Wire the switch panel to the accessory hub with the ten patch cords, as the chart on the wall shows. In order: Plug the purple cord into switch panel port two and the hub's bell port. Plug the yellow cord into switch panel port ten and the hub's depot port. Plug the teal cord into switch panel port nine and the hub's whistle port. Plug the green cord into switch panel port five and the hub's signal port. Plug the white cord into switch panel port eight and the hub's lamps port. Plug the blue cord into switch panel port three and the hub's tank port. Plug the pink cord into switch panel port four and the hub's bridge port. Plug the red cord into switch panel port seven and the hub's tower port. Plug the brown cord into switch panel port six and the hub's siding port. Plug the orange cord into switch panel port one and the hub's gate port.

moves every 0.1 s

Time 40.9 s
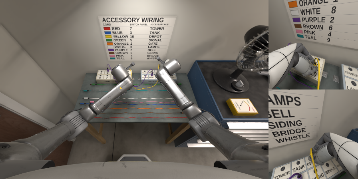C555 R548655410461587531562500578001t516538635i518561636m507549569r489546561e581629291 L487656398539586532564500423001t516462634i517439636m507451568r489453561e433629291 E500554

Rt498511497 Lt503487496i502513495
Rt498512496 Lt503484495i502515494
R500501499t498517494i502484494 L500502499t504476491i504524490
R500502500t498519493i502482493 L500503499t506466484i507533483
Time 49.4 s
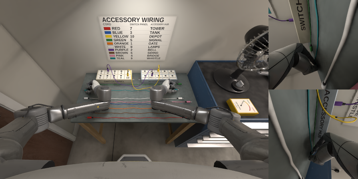C555 R576671374586551502498499600000t517539634i517561636m507548569r489545561e599620293 L416671370415552498502500400000t517461635i518438635m507452568r489454561e398615291 E500554

R509476498505505511500t501509498i502491497 L522477498505495489500t501488496i501509497m500499499
R510474498506506514500t501511497i502490497 L524475498506494486500t501489497i500507498
R511472500506507515500t501513496i502488496e517493495 L524474499507493485500t501489497
R510473500506507516500t502515495i502486495e516493495 L523474500507493485500t502488496i502510497
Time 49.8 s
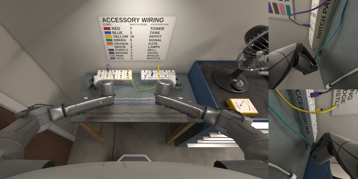C555 R580661374574567500507492599001t516539635i518562636m507549568r489547560e606618291 L427662370427568497511508401000t517460635i517437636m507451568r489454560e399616291 E500554

R510473500507507516500t501516494i502484494 L523475500506493485500t501487496i502513496
R511472499507507515500t502518494i503482493 L523475499506493485500t501489496i502511496e509502504
R511472498507507515500t502519493i504481492 L523475498507493485500t501491497i501510497e509502504
R510473499507507515500t502519493 L523475498507493485500t501491497m500501501
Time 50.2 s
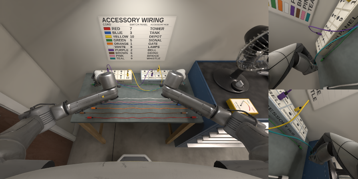C555 R583652374558582501518486597000t517539635i517562636m507549568r489547560e613617286 L436653371442582497522513403000t517460635i517437636m507451568r489454560e402617292 E500554

R508473502506507515500t502519494i503481493 L524475499507494485500t501489497
R507473505506507515500t501516495i500484494 L523476500506494485500t501490497i502509497
R504475509507507515500t501511497i499489496 L523477502506493485500t501490497
R500479513507507515500t501509497i499490497e498499505 L523478505507493485500t501491497
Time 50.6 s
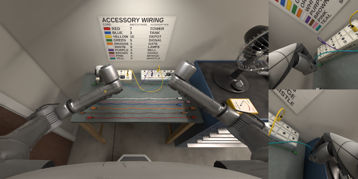C555 R586641376537593504532483593000t517539635i518562636m507549568r489547560e615616285 L447643371463593502535516408000t517460635i517437636m507452568r489454560e408620293 E500554

R496484517507507515500 L523481510507493484500
R493487519507507515500i502490497m500500501r500499501 L523485515507493484500
R491490520507506515500 L521488519507494485500e519500509
R490494520507506515500t502511497i502489496 L519491522507494485500t501489497i501510497e517499508
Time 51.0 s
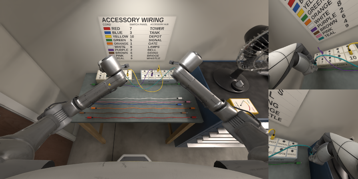C555 R582635385513599511547484587001t516538635i517562636m507549568r489546561e611617288 L459636378488599510550515414000t517461635i518437636m507452568r489454560e417621296 E500554

R490497520507507515500t502513496i502488496 L518493523507494484500t501487496i501511496e518500507
R490499520507507516500t502515495i502486495m500500499r500501499 L518495523507493484500t502486496i502513496e518501505
R490505519507507516500t502517494i502485494 L518498524508493484500t501484495i502515495m500500499
R492512516508507515500t502518494i502483493 L517502523508494485500t502483494i503517494
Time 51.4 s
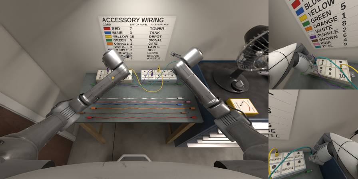C555 R577635395490598520559490580000t517539635i517562636m507549568r489547560e604620290 L468634390509598520561510421000t517460635i517437636m507452568r489454560e425622298 E500554

R495519510508507515500t502519494i503481493 L514511520508494485500t502482493i503519492
R497523505507506515500t502519493 L510521515507493484500t502482494i503518493
R500524501507506515500t502519493 L505528507507494485500t502482494
R501524498507506513500t502519493 L501531501507494487500t502481493e501516479
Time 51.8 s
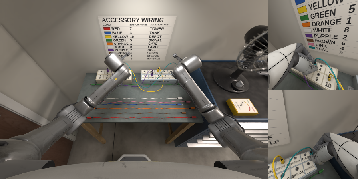C555 R575645399471591531568497573000t517539635i517562636m507549568r489547560e599626284 L474642397528591531570503428000t517460635i517438636m507452568r489454560e430626294 E500554

R500521497505504508500t502519493 L499528499505496491500t502481493e499512483
R500517498502502504500t502518493 L498523498503498495500t502481493e499507489
R499511499t502513496i503486495 L499516499t502481493
R499506499t501509498i501490497 L499510499t501486496i502513496
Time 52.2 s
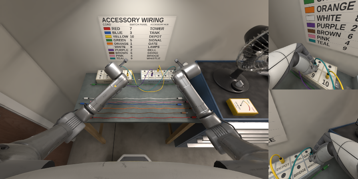C555 R575652399465587535571500571000t517539634i517562636m507549568r489547560e597630279 L474652398535586536573500431000t517460635i517438636m507452568r489454560e430630289 E500554

Lt501490497i501508497
R500500498i501490497m500500501 Lt501490497i501509497
R500499499501500500500r500499501 Lt501490497m500500501
Lt501490497
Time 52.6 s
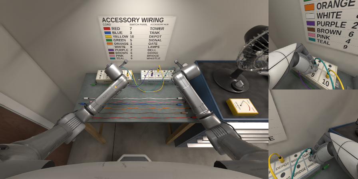C555 R575653399465586536571500571001t516539635i517562636m507549568r489547560e597630279 L474653398535586536573500431000t517460635i517437636m507452568r489454560e430630288 E500554

hold
R499499499
R498500498 L499500498
R497502498
R498503498 L499502498
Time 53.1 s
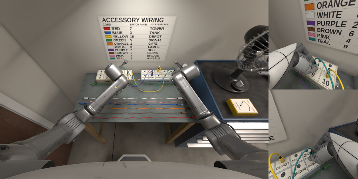C555 R574654399465586536571500571001t516539635i517562636m507549568r489546561e596631278 L474653397535586536573500431000t517460635i517437636m507452568r489454560e430631288 E500554

R499505498 L500505498
R499506499 L500507499
R499506499e501499502 L499506499
R499503499 L499504499
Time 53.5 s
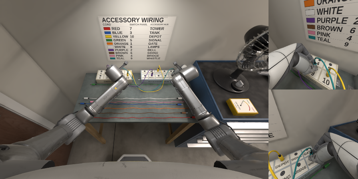C555 R574656399465586536571500571000t516539635i517562636m507549568r489546561e596631278 L474655397535586537573500431000t517460635i517437636m507452568r489454560e430631287 E500554

Rt502511496i502489496 Lt501489497i502511497
Rt501513496i502487496 Lt501487496i502512496
Rt502514495i503486495r500501499 Lt501486495i502514495
Rt502516495i503484494m500500499 Lt502484494i503516494m500500499
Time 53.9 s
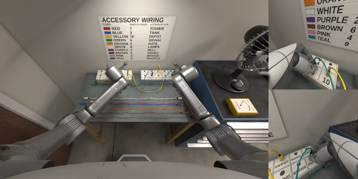C555 R574656399465586536571500571000t517539635i517562636m507549568r489546561e597631278 L474656398535586537573500431000t517460635i517437636m507452568r489454560e430631287 E500554

Rt502517494i503482493 Lt502482494i503517494
Rt503522491i503478490 Lt503477491i504522491
R499501499t504533485i505468484m500500501r500499501 L500501499t504468485i506532485m499500501
R499503499t504531486i505470485m499500500 L500503498t504466484i506533483m499500500
